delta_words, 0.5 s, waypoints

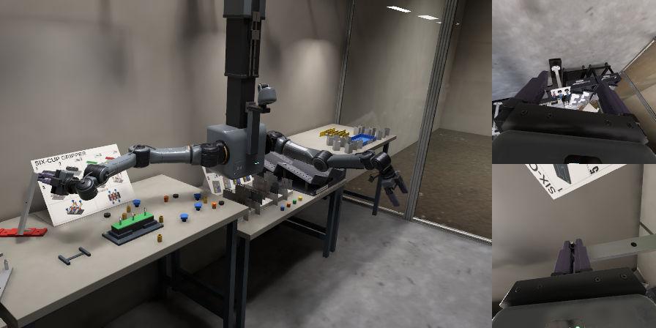R -789 564 1437, -96 -9 28, -18 93 -33, 10. L 772 680 1684, 56 83 -5, 60 -36 71, 94. Base. Camera 1658, 2 31 95, 100 -5 0

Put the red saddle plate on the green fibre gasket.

R left 66 up 37 near 106 tipaway 1 ccw 25 tipleft 9 close 10 L right 0 B500500500
